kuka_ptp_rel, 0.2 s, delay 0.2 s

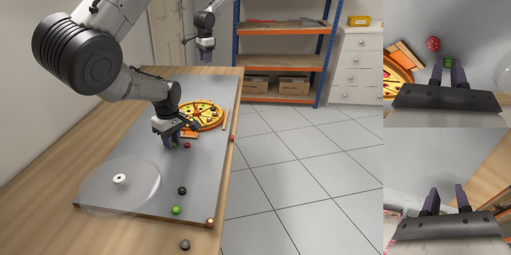R joints -5 69 -52 126 35 -65 18, 208 -341 127, 0 0 -100, 64 -77 0, 35. L joints 39 45 -115 112 23 -60 66, 195 214 32, 0 0 -100, 51 86 0, 20. Torso joints 582. Base. Camera -70 800 495, 26 -80 -54, -96 -27 -6

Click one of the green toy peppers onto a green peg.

R: PTP_REL {A1 -0.03, A2 0.26, A3 0.06, A4 0.12, A5 0.11, A6 0.06, A7 0.01}
L: PTP_REL {A1 3.38, A2 -2.48, A3 -3.12, A4 4.02, A5 0.50, A6 -3.72, A7 -4.38}
L: GRIP(11.7)
